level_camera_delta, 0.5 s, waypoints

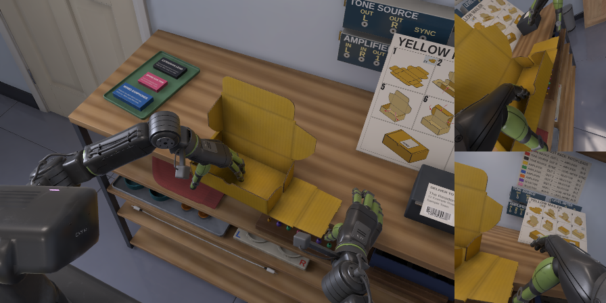R 207 872 544, -4 76 64, 59 -50 63, 96, tips 15 -12 123, 22 105 124, 4 106 126, -13 107 122, -28 104 102. L -75 904 672, -4 100 0, -97 -4 -23, 96, tips 15 12 123, 21 -106 124, 4 -106 126, -13 -107 122, -28 -104 103. Base. Camera 1704, -4 76 65, 100 6 0

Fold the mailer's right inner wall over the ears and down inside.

R491533521501502503500t500500500i500501500m500499500r500499500 L498509499498500504500t500500500i500500500m500499501l500499500 B500500500
